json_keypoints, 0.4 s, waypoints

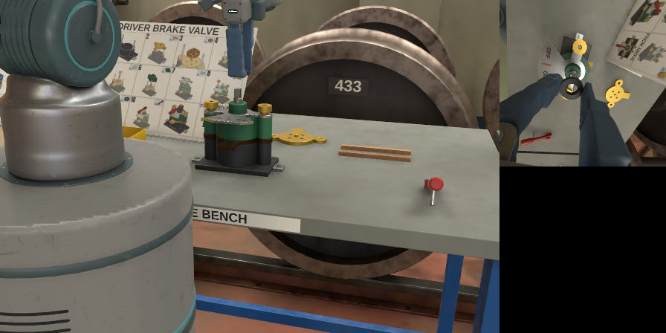R 477 -216 1060, 12 -3 -99, 97 -23 12, 37. Camera -670 -273 1251, 94 3 -33, 4 -100 1
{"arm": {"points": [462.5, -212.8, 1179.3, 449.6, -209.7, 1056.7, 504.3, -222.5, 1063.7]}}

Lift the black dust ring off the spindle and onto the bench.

{"arm": {"points": [388.8, -331.3, 1117.3, 379.5, -329.1, 995.2, 426.7, -340.1, 1001.2]}}
